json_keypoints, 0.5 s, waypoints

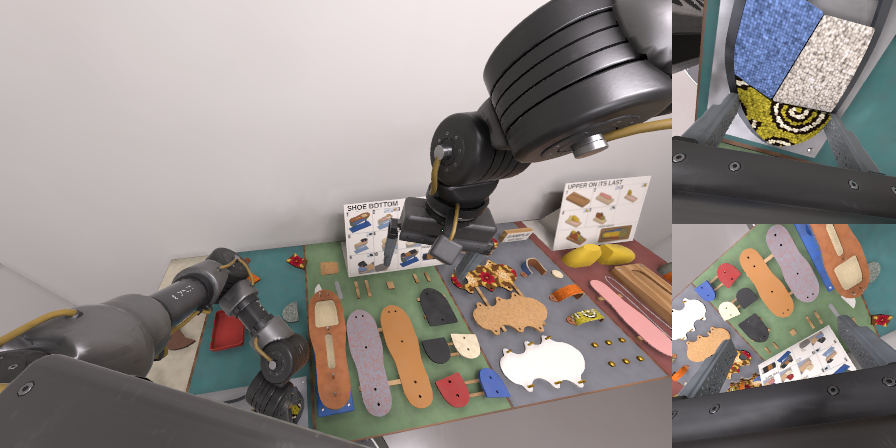R 378 -81 1286, 0 0 -100, 0 100 0, 110. L 181 168 822, 0 0 -100, 88 47 0, 93. Base. Camera 130 18 1603, 69 15 -71, 22 -98 0
{"right": {"points": [378.3, -80.5, 1406.2, 378.3, -145.5, 1286.2, 378.3, -15.5, 1286.1]}, "left": {"points": [180.8, 168.2, 942.5, 230.6, 194.7, 822.5, 130.8, 142.2, 822.5]}, "base": [0.0, 0.0, 0.000]}

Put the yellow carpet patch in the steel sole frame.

{"right": {"points": [378.3, -80.8, 1406.0, 378.3, -145.8, 1286.0, 378.3, -15.8, 1286.0]}, "left": {"points": [179.0, 168.4, 942.3, 227.0, 194.4, 822.4, 130.8, 142.8, 822.3]}, "base": [-0.1, 0.0, 0.000]}
